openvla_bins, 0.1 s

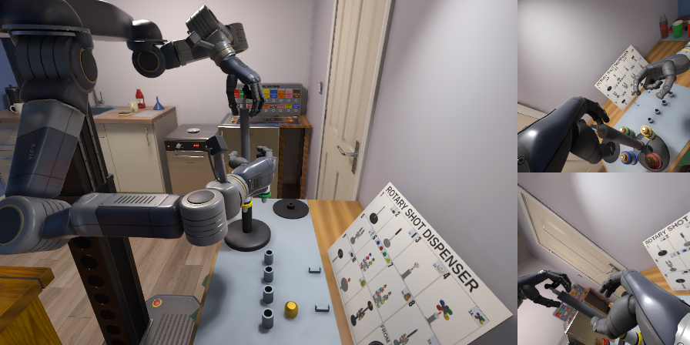R -25 -42 596, -25 -42 87, 97 -9 23, 44, tips 15 17 124, 24 77 126, 6 76 125, -10 40 66, -21 39 59. L -39 -166 696, 0 91 41, -94 -14 30, 35, tips 15 -22 125, 24 -71 125, 7 -72 126, -10 -40 66, -21 -39 59. Base. Camera 565, 0 -91 -42

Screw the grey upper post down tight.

128 128 128 128 128 128 118 128 128 128 128 128 128 128 128 128 128 128 128 128 128 128 128 128 128 128 97 114 93 128 128 128 128 128 128 128 128 128 128 128 128 128 128 128 128 128 128
